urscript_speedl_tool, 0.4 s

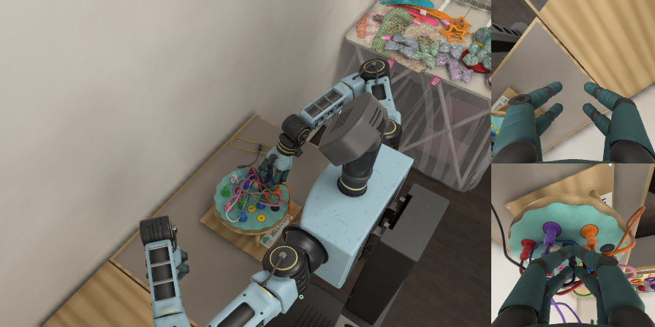R 80 1197 854, -35 90 -25, 59 0 -81, 0, tips 19 -4 131, 19 5 133, -19 9 133, -19 -7 132. L -200 1130 508, 0 100 0, -98 0 -19, 30, tips 18 23 131, 19 -23 131, -19 -23 131, -19 23 131. Base. Camera 1360, 0 79 61, 100 0 0

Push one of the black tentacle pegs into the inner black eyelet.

speedl(in_tool([0.010, -0.010, -0.008, 0.00, 0.31, 0.00]), a=5) # right
rq_move(255) # right
set_thumb([0.000, -0.014, 0.011]) # right
set_index([0.000, 0.018, 0.019]) # right
set_middle([0.000, 0.018, 0.020]) # right
set_ring([0.000, -0.019, 0.019]) # right
speedl(in_tool([0.000, 0.000, 0.000, 0.00, 0.00, 0.00]), a=5) # left
rq_move(187) # left
set_thumb([0.000, 0.000, 0.000]) # left
set_index([0.000, 0.000, 0.000]) # left
set_middle([0.000, 0.000, 0.000]) # left
set_ring([0.000, 0.000, 0.000]) # left
set_base([0.000, 0.000, 0.000])
